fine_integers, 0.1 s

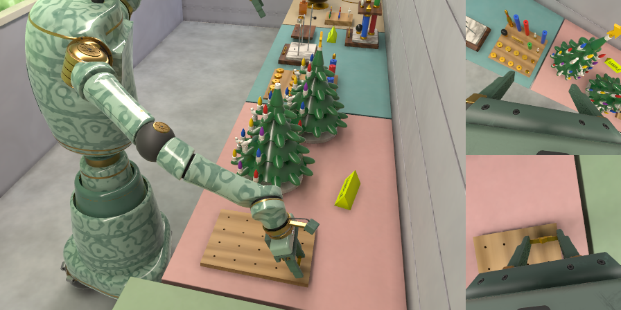R 604 -604 48, 41 -10 -91, -26 -97 -1, 52. L 599 278 404, 50 -4 -87, -6 -100 1, 110. Base. Camera 399 -1304 901, 5 81 -59, 100 -6 -1
60378,-60381,4755,29996,-3971,6700,5202,59896,27822,40384,30109,-885,8049,11000,0,0,0

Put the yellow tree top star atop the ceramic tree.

60422,-60387,5138,29985,-3990,6725,4309,59892,27832,40385,30107,-885,8049,11000,-1,5,0
